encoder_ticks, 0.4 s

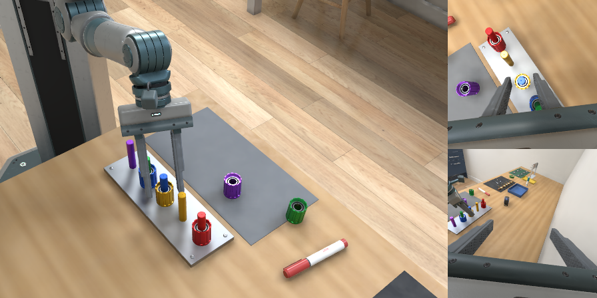R joints 22 -4 -13 117 46 -91 142, 588 66 341, 34 81 -47, 94 -33 11, 128. L joints -2 -10 41 120 2 -87 161, 419 455 46, 40 18 -90, 40 -92 0, 49. Torso joints 895. Camera 1091 669 839, -71 -11 -70, -17 98 2
2302,2007,1902,3384,2576,1017,3663,128,2023,1933,2516,3418,2073,1054,3880,49,895

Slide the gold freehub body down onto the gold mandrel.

2302,2007,1902,3384,2576,1017,3663,128,2024,1934,2517,3415,2074,1054,3879,0,895
